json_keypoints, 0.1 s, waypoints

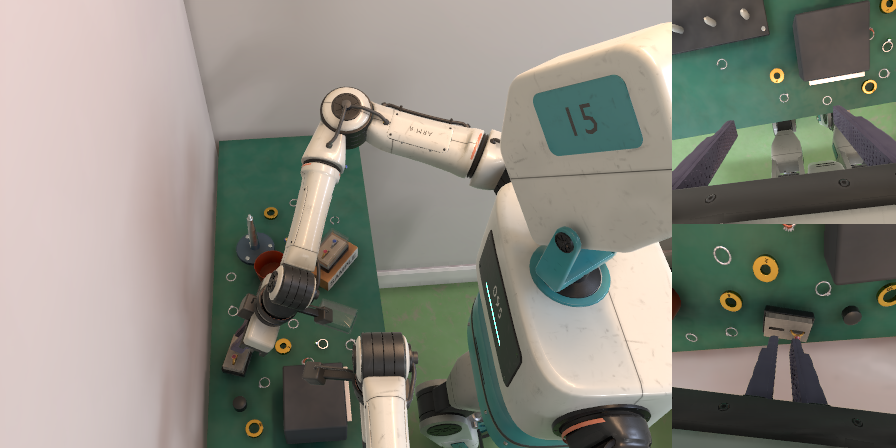R 545 -112 74, 42 -11 -90, 26 97 0, 16. L 321 100 182, 0 0 -100, 0 -100 0, 128. Base. Camera 391 417 1145, -3 -59 -80, -100 5 0
{"right": {"points": [494.2, -98.9, 181.6, 540.4, -129.6, 73.6, 549.8, -94.4, 73.8]}, "left": {"points": [320.8, 99.8, 301.7, 320.7, 25.8, 181.7, 320.7, 173.8, 181.6]}, "base": [0.0, 0.0, 0.000]}

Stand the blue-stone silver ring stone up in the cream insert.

{"right": {"points": [462.1, -157.9, 191.9, 507.3, -189.6, 83.6, 517.5, -151.6, 83.8]}, "left": {"points": [320.7, 99.3, 301.7, 320.6, 25.3, 181.7, 320.5, 173.3, 181.8]}, "base": [0.5, -0.1, -0.001]}
